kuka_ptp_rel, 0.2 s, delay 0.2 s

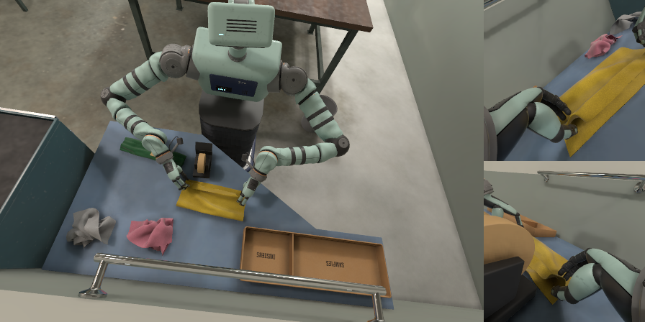R joints 38 63 -32 125 53 -43 68, 522 -129 24, 13 55 -83, 92 25 31, 20, tips 12 23 104, 18 56 105, 3 56 105. L joints 68 61 -60 124 48 -73 100, 551 97 20, 16 -24 -96, -96 18 -21, 19, tips 12 -24 104, 18 -55 105, 3 -55 105. Torso joints 118. Base. Camera 810 32 875, -44 5 -90, -11 99 11

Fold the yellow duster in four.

R: PTP_REL {A1 6.26, A2 4.73, A3 -2.70, A4 0.41, A5 9.52, A6 -2.52, A7 -4.71}
R: GRIP(27.6)
L: PTP_REL {A1 4.51, A2 1.99, A3 -1.08, A4 -0.72, A5 7.73, A6 2.37, A7 -7.15}
L: GRIP(25.3)
